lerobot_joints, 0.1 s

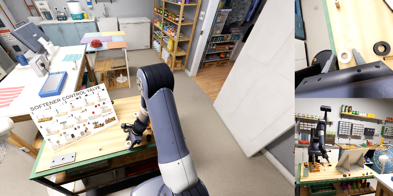R joints -7 49 108 55 35 45, 411 152 28, -4 47 -88, 100 6 -1, 54. Torso joints 578. Base. Camera 22 133 759, 71 -19 -68, -25 -97 0
{"j1.pos": -7.4, "j2.pos": 48.8, "j3.pos": 107.6, "j4.pos": 55.0, "j5.pos": 35.0, "j6.pos": 44.9, "grip.pos": 49, "t1.pos": 577.8, "forward.pos": 0.0, "left.pos": 0.0, "turn_left.pos": 0.0}

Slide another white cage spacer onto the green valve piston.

{"j1.pos": -7.5, "j2.pos": 48.6, "j3.pos": 107.8, "j4.pos": 55.1, "j5.pos": 34.8, "j6.pos": 44.8, "grip.pos": 17, "t1.pos": 577.8, "forward.pos": 0.0, "left.pos": 0.1, "turn_left.pos": 0.0}
